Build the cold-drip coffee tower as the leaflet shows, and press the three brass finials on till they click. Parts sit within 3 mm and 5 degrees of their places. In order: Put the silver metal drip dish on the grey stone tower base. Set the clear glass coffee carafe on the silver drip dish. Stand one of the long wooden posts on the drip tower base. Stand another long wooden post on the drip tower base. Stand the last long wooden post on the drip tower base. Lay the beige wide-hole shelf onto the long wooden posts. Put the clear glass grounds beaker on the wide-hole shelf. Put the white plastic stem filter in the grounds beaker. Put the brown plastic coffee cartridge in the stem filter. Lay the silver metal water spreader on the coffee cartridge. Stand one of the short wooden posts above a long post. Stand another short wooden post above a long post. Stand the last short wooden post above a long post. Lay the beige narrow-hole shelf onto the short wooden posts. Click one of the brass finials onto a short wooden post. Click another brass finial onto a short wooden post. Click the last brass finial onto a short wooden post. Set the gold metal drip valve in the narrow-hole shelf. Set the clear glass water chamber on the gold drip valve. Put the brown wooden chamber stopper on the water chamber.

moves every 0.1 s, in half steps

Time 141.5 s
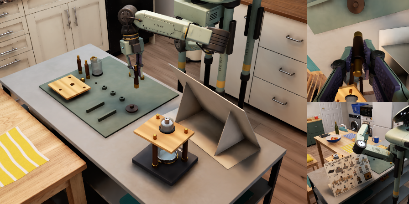C536 R481699579510598482588500548018e562662581

R572486413e570500525
R572488408e565490532
R572486406e556496527
R569486409
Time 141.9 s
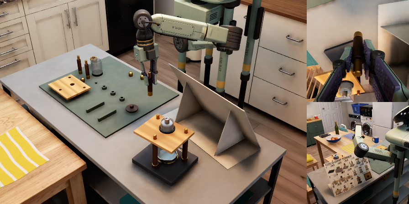C536 R496696561510598482588500548018e576662586

R568488406
R564488405
R564488402
R562488401
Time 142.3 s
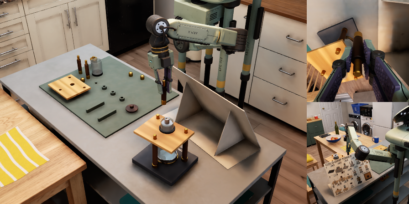C536 R510694541510598483588500548018e581665588

R559488397
R554486399
R550488398
R546490396
